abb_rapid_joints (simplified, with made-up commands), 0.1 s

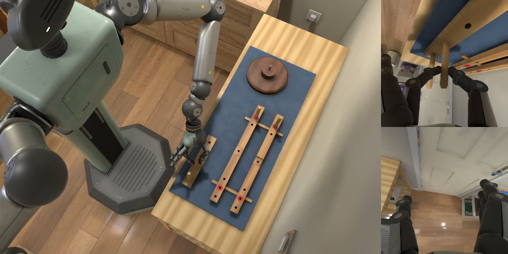R joints 137 1 105 138 77 -16 -159, 446 -491 454, 74 -11 -67, 17 -92 34, 126, tips 0 -75 145, 23 74 147, 0 74 147, -23 74 147. L joints 48 52 -95 117 -16 -31 -26, 433 70 98, 38 -51 -78, 80 60 0, 9, tips 0 14 144, 23 -97 134, 0 -12 146, -23 -97 134. Torso joints 885. Base. Camera 614 -245 1417, -19 30 -93, 86 51 -1
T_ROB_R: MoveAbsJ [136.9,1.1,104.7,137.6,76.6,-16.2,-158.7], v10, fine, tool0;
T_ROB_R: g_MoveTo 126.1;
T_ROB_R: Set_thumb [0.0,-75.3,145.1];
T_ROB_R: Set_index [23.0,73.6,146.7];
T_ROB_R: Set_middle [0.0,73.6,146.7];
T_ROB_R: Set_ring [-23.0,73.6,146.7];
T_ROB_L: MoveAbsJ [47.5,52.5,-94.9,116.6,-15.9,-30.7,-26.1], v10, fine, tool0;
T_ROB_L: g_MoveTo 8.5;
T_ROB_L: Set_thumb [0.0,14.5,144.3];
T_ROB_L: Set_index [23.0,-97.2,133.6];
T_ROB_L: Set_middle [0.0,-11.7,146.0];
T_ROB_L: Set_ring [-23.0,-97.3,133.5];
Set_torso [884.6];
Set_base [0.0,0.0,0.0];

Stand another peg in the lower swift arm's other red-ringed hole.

T_ROB_L: MoveAbsJ [47.6,52.5,-94.8,116.8,-16.1,-30.9,-25.9], v10, fine, tool0;
T_ROB_L: g_MoveTo 0.0;
T_ROB_L: Set_thumb [0.0,-3.5,136.3];
T_ROB_L: Set_index [23.0,-91.2,138.6];
T_ROB_L: Set_middle [0.0,16.1,131.3];
T_ROB_L: Set_ring [-23.0,-91.3,138.5];
Set_base [0.2,-0.2,0.0];
